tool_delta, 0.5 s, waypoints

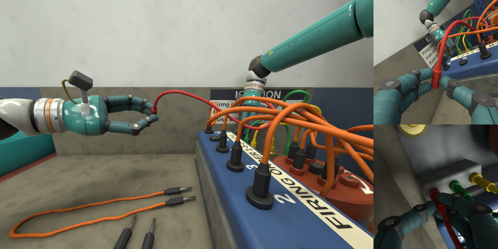R 183 133 409, -27 95 -17, -19 -22 -96, 0, tips 0 -7 142, 12 11 146, -12 5 145. L -89 45 296, 85 6 52, 40 58 -71, 9, tips 0 13 146, 12 -11 146, -12 -13 146. Base. Head -4 13. Camera 1069, 0 23 97, 100 0 0

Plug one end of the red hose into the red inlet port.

R500500500500500500524t500485503i500510500m500517502 L500501500500500500491t500493498i500509496m500504499
